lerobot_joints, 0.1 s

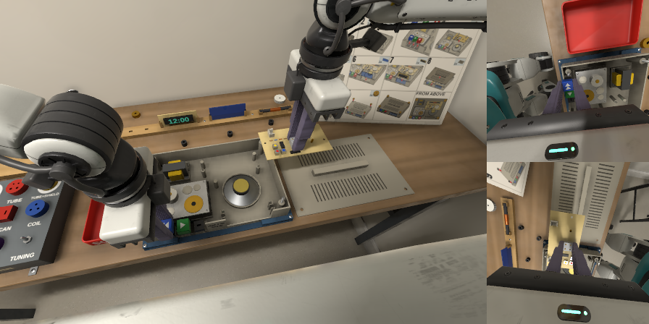R joints 110 44 -106 112 -77 83 -26, 416 -177 120, 0 0 -100, -100 -3 0, 21. L joints 120 30 -122 134 -81 62 6, 295 114 61, 0 0 -100, 100 2 0, 25. Torso joints 327. Base. Head -10 55. Camera 141 -12 465, 56 -10 -82, -17 -99 0
{"right_j1.pos": 110.5, "right_j2.pos": 43.6, "right_j3.pos": -105.8, "right_j4.pos": 112.1, "right_j5.pos": -77.0, "right_j6.pos": 83.0, "right_j7.pos": -25.9, "right_grip.pos": 16, "left_j1.pos": 119.8, "left_j2.pos": 29.8, "left_j3.pos": -121.6, "left_j4.pos": 133.8, "left_j5.pos": -80.7, "left_j6.pos": 61.7, "left_j7.pos": 5.8, "left_grip.pos": 19, "t1.pos": 326.6, "forward.pos": 0.0, "left.pos": 0.0, "turn_left.pos": 0.0, "pan.pos": -9.9, "tilt.pos": 55.1}

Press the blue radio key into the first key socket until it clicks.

{"right_j1.pos": 110.5, "right_j2.pos": 43.6, "right_j3.pos": -105.8, "right_j4.pos": 112.2, "right_j5.pos": -77.0, "right_j6.pos": 83.1, "right_j7.pos": -25.8, "right_grip.pos": 0, "left_j1.pos": 119.6, "left_j2.pos": 29.8, "left_j3.pos": -121.7, "left_j4.pos": 133.8, "left_j5.pos": -80.9, "left_j6.pos": 61.6, "left_j7.pos": 5.9, "left_grip.pos": 0, "t1.pos": 326.6, "forward.pos": 0.0, "left.pos": 0.0, "turn_left.pos": 0.0, "pan.pos": -9.9, "tilt.pos": 55.1}
